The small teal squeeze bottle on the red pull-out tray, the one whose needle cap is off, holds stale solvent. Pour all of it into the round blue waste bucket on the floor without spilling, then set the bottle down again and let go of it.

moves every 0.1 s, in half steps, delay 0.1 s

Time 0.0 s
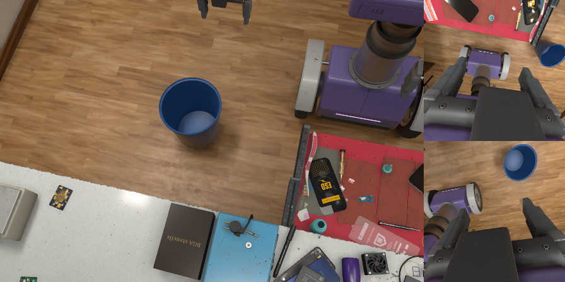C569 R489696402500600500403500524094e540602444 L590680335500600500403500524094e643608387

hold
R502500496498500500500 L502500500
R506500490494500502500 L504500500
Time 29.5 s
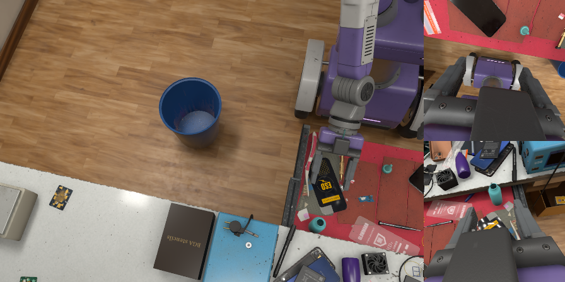C569 R547732304480557420403500524065e560651409 L614725329500600500403500524094e657648388

hold
hold
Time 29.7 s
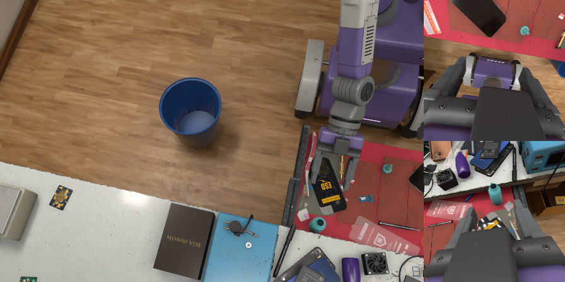C569 R547732304480557420403500524065e560651409 L614725329500600500403500524094e657648388

hold
hold
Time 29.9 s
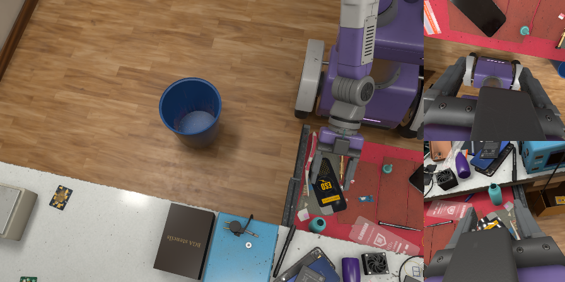C569 R547732304480557420403500524065e560651409 L614725329500600500403500524094e657648388

hold
hold
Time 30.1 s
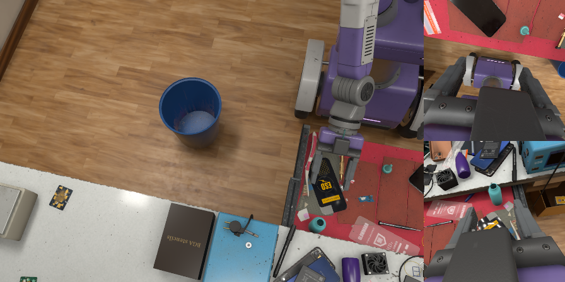C569 R547732304480557420403500524065e560651409 L614725329500600500403500524094e657648388

hold
hold
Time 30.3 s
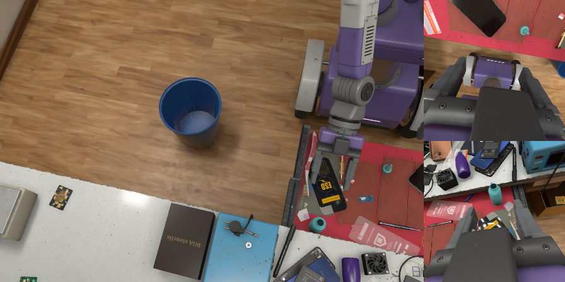C569 R547732304480557420403500524065e560651409 L614725329500600500403500524094e657648388

hold
hold
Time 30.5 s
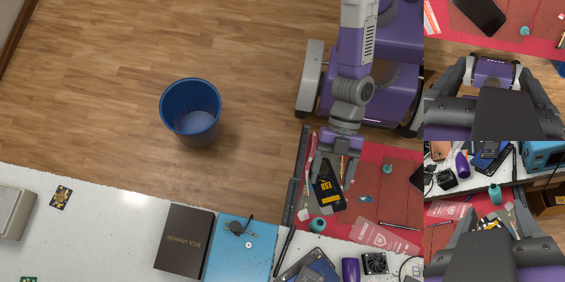C569 R547732304480557420403500524065e560651409 L614725329500600500403500524094e657648388

hold
hold
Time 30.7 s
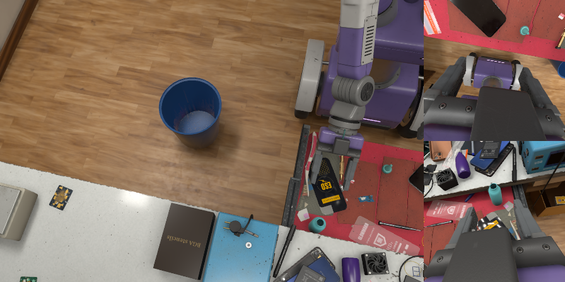C569 R547732304480557420403500524065e560651409 L614725329500600500403500524094e657648388

hold
hold
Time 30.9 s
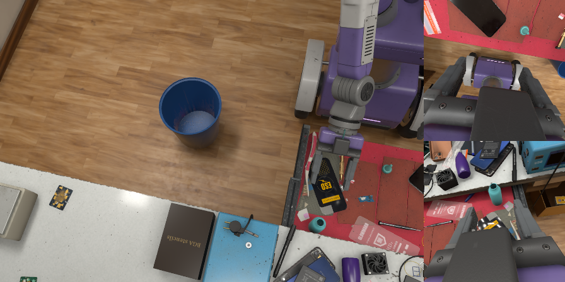C569 R547732304480557420403500524065e560651409 L614725329500600500403500524094e657648388

hold
hold
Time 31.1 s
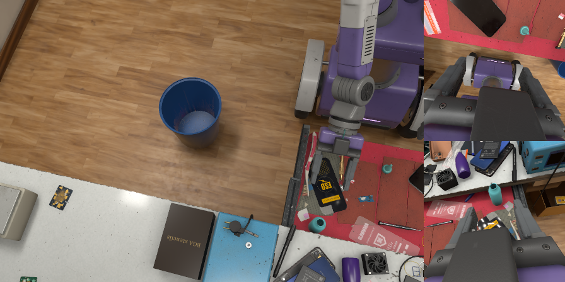C569 R547732304480557420403500524065e560651409 L614725329500600500403500524094e657648388

hold
hold
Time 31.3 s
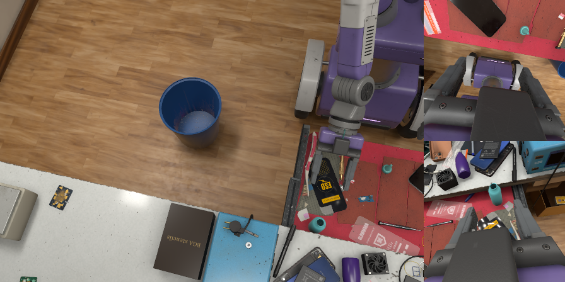C569 R547732304480557420403500524065e560651409 L614725329500600500403500524094e657648388

hold
hold
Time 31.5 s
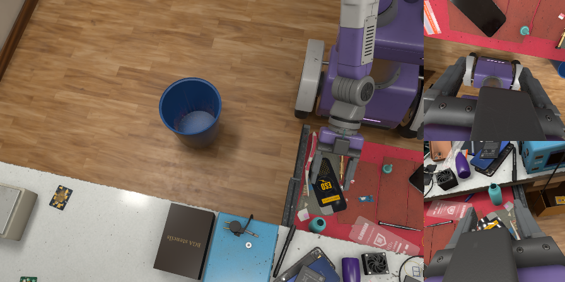C569 R547732304480557420403500524065e560651409 L614725329500600500403500524094e657648388

hold
hold
